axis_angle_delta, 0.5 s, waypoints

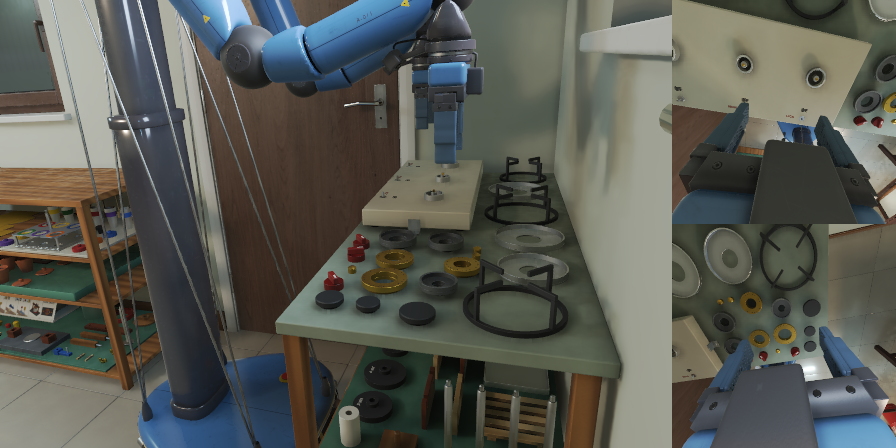R 597 -199 249, 0 0 -100, 0 -100 0, 94. L 487 279 228, 0 0 -100, 0 -100 0, 94. Base. Camera 677 -927 384, -33 89 -32, 94 33 -7

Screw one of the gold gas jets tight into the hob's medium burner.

right position: 0.0 0.0 -0.1; rotation: 1.00 -0.04 0.08 0.1
left position: 0.0 0.0 0.0
base: 0.0 1.8 -12.4
